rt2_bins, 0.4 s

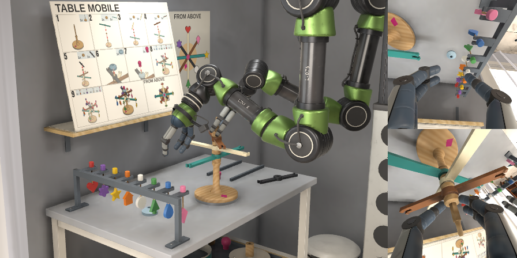R 487 51 1001, 39 43 -81, -52 83 19, 27, tips 0 -21 147, 12 19 146, -12 27 146. L 468 299 991, 38 0 -93, 0 100 0, 45, tips 0 32 146, 12 -30 146, -12 -31 147. Base. Camera -534 1478 1405, 60 -77 -22, -79 -62 0

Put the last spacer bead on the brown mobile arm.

0 128 128 128 128 128 128 186 128 121 129 128 138 130 128 131 128 128 128 128 128 128 128 163 128 128 128 128 128 128 128 128 128 128 128 128
